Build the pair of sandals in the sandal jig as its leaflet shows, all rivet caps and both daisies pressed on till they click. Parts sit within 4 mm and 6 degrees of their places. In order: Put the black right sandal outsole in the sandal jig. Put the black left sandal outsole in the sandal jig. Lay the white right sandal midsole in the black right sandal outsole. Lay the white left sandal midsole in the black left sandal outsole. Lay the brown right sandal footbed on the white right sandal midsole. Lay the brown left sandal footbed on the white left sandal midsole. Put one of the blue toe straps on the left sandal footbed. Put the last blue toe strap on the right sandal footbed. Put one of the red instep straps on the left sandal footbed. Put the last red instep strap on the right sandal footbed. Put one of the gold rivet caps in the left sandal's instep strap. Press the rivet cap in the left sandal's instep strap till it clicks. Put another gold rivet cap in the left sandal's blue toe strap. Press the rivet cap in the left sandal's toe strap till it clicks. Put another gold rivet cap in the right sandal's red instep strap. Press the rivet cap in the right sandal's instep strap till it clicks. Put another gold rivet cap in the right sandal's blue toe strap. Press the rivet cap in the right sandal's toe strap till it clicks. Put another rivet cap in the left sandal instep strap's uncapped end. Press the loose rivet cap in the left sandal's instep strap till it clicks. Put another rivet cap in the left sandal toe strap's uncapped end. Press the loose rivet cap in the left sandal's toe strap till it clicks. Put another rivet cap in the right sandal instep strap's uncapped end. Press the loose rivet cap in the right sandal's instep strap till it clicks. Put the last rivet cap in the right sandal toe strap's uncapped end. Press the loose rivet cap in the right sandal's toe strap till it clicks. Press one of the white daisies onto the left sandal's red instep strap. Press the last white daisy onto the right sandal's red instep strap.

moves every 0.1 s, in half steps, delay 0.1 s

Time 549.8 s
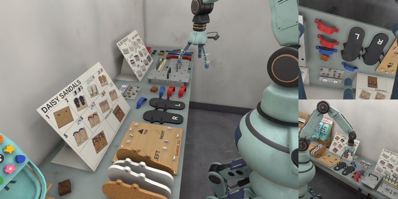C533 R561585475500600500450500414142t500418647i571541647m429541647e586467412

hold
B502498503
B506492511
B512485521
B519478530
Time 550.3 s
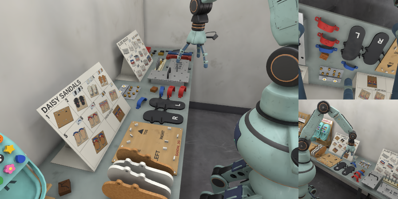C533 R558585476500600500452500412142t500418647i571541647m429541647e585467414

B524473537
B526471542
B527470545
B527470543
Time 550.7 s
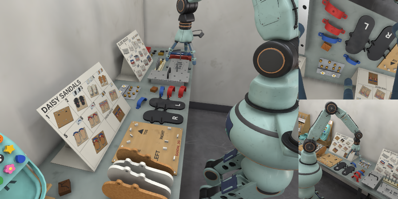C533 R543585486500600500462500407142t500418647i571541647m429541647e578467426

B524472539
B521476535
B516482527
B510489516
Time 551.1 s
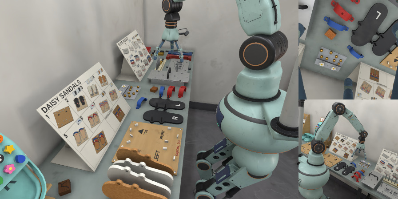C533 R528585493500600499473500404142t500418647i571541647m429541647e569467438

hold
hold
hold
hold
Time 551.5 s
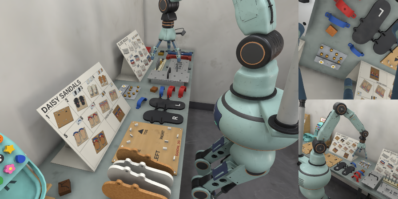C533 R526585493500600500475500403142t500418647i571541647m429541647e567467440

hold
R500502500
R503512500e500514500
R504530498e500532497
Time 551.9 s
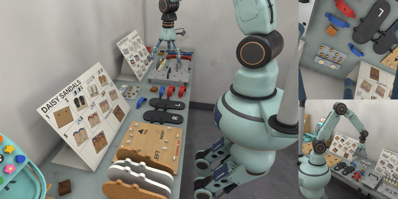C533 R526585494500600500475500403142t500418647i571541647m429541647e567467440

R504544498e500546497
R501550498500500500500e498550499
R497544500e498546499
R496538502e501542496
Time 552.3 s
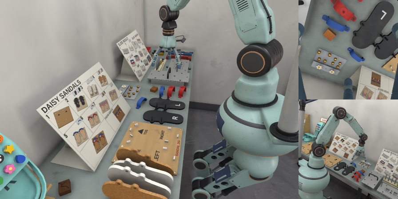C533 R527595493501600499475500403142t500418647i571541647m429541647e566476440

R499536502e503542497
R500536500e501540496
R497534500e501540496
R497522500e504534493
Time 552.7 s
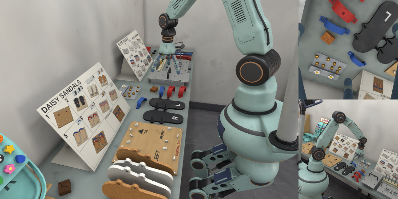C533 R526604494501600499475500403142t500418647i571541647m429541647e567486440

hold
hold
R499502502
hold
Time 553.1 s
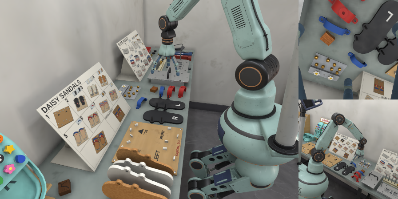C533 R526605494500600500475500403142t500418647i571541647m429541647e567490439

hold
R495508478t500505500i496498500m504498500
R491516452
R486524430i496498500m504498500
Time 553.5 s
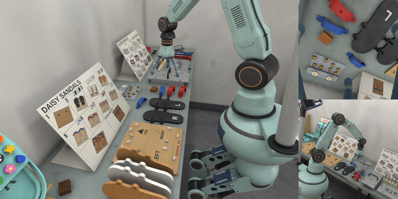C533 R525607490501600499475500403142t500421647i569540647m431540647e567490438

R481530415t500503500i497498500m503498500
R479532408500500503500t500503500i497498500m503498500
R480532404t500502501i496497501m504498501
R480532406t500513503i482490503m518490503
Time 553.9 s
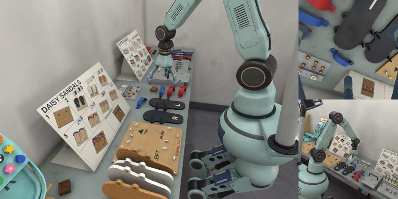C533 R521613472500600500475500403132t500425647i564537647m436537647e566488432

R480532406t500503501i495497501m505497501
R479532408t500512502i485491502m516491502
R479532408499498502500t500494497i509506497m491505497
R482536411t500494498
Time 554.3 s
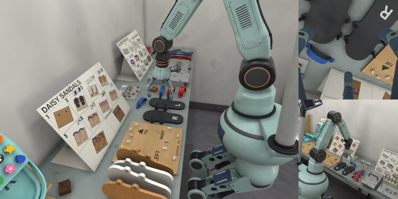C533 R516620451500600501475501403107t500435649i552530649m448530649e563488427

R484540420m488507497
R489540443
R492538467
R496524486i501500500
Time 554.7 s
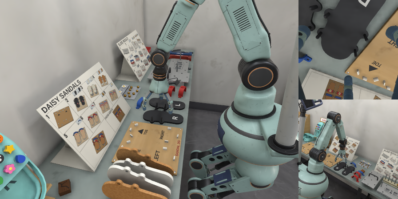C533 R512629436500600501476501403130t500427647i563537646m437536647e557491424

hold
hold
hold
R502518501
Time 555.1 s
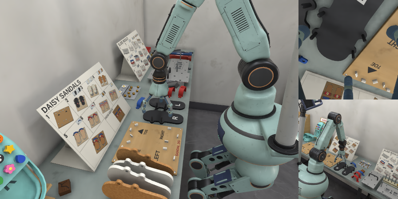C533 R512631435499600500476500403131t500426647i563537646m437537646e554493424

R502538504
R500548503
R500550503
R500542500
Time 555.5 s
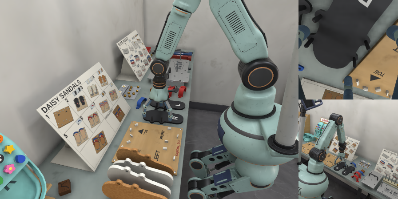C533 R512639436500600500476500403131t500426647i563537646m437537646e549497425

R500530500
R500520500
R500516500
hold
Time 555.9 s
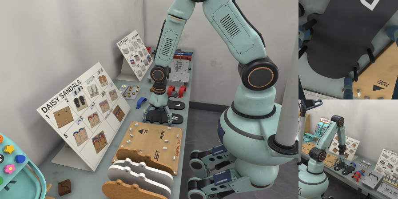C533 R512645436500600500476500403131t500426647i563537646m437537646e543501427

R500504500500502500500
hold
hold
Rt500506500i494497501m505497500
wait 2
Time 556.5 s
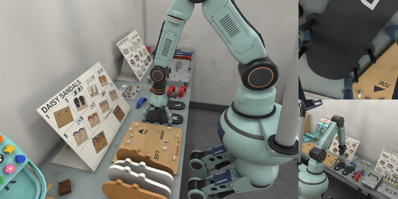C533 R512646436500600500475500403131t500427647i564536646m437537646e543502427

Rm505497500
R500504500t500503500i494497500m505497500
Rt500498500m505497500
Rm506497500
Ri493496501m506496501
Ri493496501m506496501
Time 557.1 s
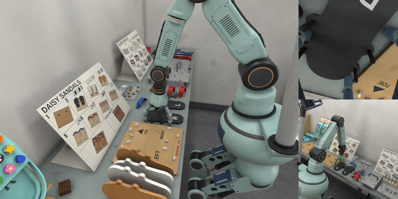C533 R512646436500600500475500403121t500429646i560534645m444532646e543502427

Rm506496501
Ri493496501
Ri493496501
Ri493496501m506497500
Ri497499501
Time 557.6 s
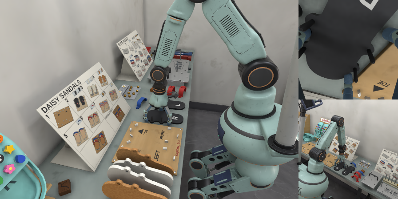C533 R512646436500600500475499403116t500428646i557533645m448530646e543502427

hold
Rm506497501
Rm506496501
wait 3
Rt500504500m501499500
Rt500511501i490495502m508495501
Rt500516501i482490501m515491499
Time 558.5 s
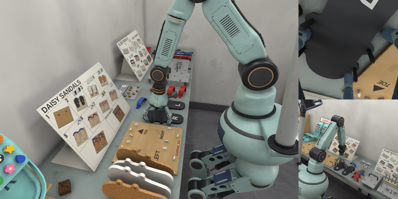C533 R512645436500600500475499403113t500430646i558533646m450529646e543502427

Rt500518501i477487501m521488499
Rm519488498
Rt500518500i482490500m517486498
Rt500518499i486492499m516484497
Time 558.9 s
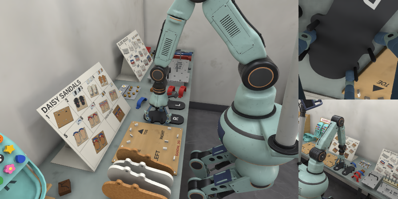C533 R513645435500600499475499403093t500438647i545526647m459528646e543502427

Rt500519498i487492498m515483496
Rt500519498i488493498m517481495
R499498502t500517499m515481496
R499486502
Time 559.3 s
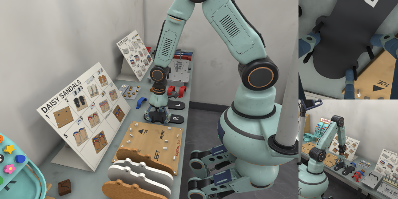C533 R513645435500600499475499403083t500444646i540524646m462526646e543502427

R493472486
R482464456
R472464431i493496499m514483496
R465470415
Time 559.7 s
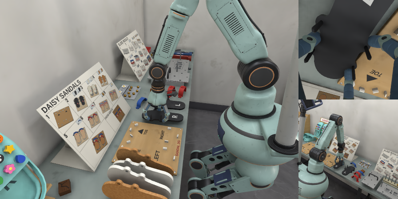C533 R510639429500600500475500403080t500444646i537522646m461524646e546498424

R460478408499500502500m513482496
R462486409
R469498423i495496499
R479516451
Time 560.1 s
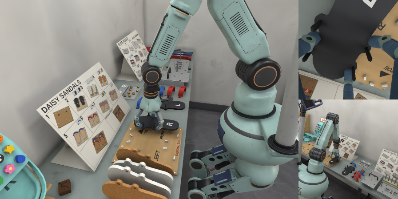C533 R501635410499600501475500403082t500443647i537523646m460524646e546497415

R490522475
R497512492t499517499i497498500m514482496
hold
hold
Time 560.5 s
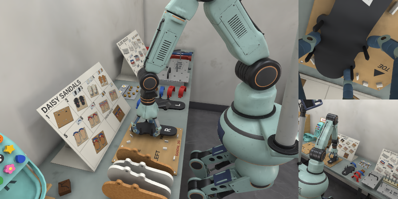C533 R499638405499600500475500403080t500444647i537521646m460522646e543500411

R498510499499500502500
R498520496497502503500
R500522497
R501518498
